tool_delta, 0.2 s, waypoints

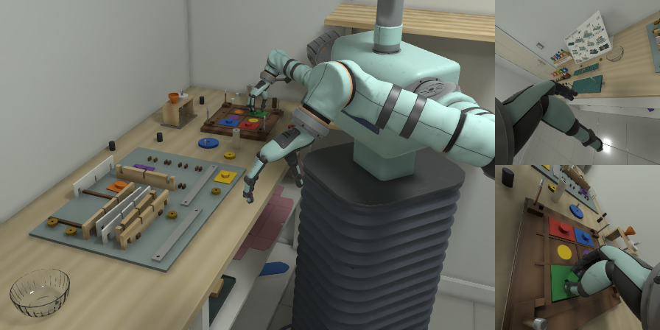R 55 791 1901, 5 100 -1, -87 3 -50, 18, tips 13 23 105, 18 54 105, 4 53 105. L 54 466 776, 0 100 0, 91 0 42, 81, tips 13 10 103, 18 -89 104, 3 -90 105. Base. Camera 828, 1 48 88, 100 -2 0

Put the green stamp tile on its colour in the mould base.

R500500500500500500507t500496500i500504500m500506500 L500500500 B500500500
